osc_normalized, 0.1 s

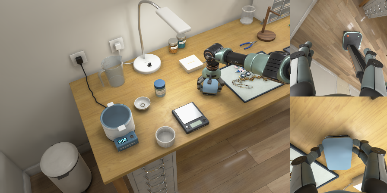R 402 -642 30, 0 0 -100, 100 9 0, 72, tips 0 -47 145, 12 42 146, -12 42 146. L 314 326 448, 0 0 -100, 0 -100 0, 126, tips 0 75 145, 12 -74 147, -12 -74 147. Camera 309 270 978, 31 -60 -74, -93 -35 -12

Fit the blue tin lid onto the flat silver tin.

[0.001, 0.001, -0.014, 0.000, 0.000, 0.000, 0.09, 0.000, 0.000, 0.000, 0.000, 0.000, 0.000, 0.000, 0.000, 0.000, 0.000, 0.000, 0.000, 0.000, 0.000, 0.000, -1.00, 0.000, 0.000, 0.000, 0.000, 0.000, 0.000, 0.000, 0.000, 0.000]
